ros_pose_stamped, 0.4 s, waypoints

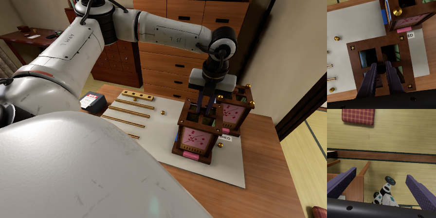R 400 -570 501, 0 0 -100, -91 -41 0, 128. L 494 223 251, 14 6 -99, 42 -91 0, 22. Base. Head 46 45. Camera 126 59 623, 49 52 -70, 73 -69 0
right_pose: {position: {x: 0.4003, y: -0.5704, z: 0.5009}, orientation: {x: 0.839, y: -0.544, z: 0.001, w: 0.001}}
right_gripper: {position: 0.1280}
left_pose: {position: {x: 0.4943, y: 0.2231, z: 0.2509}, orientation: {x: -0.974, y: -0.215, z: -0.075, w: 0.016}}
left_gripper: {position: 0.0225}
base: {forward: 0.0000, left: 0.0000, turn_left: 0.000}
head: {pan: 0.811, tilt: 0.780}

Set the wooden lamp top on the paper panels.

right_pose: {position: {x: 0.4000, y: -0.5699, z: 0.5013}, orientation: {x: 0.841, y: -0.542, z: 0.001, w: 0.001}}
left_pose: {position: {x: 0.4943, y: 0.2231, z: 0.2389}, orientation: {x: -0.974, y: -0.215, z: -0.076, w: 0.016}}
left_gripper: {position: 0.0000}
base: {forward: -0.0003, left: 0.0000, turn_left: 0.000}
head: {pan: 0.808, tilt: 0.780}
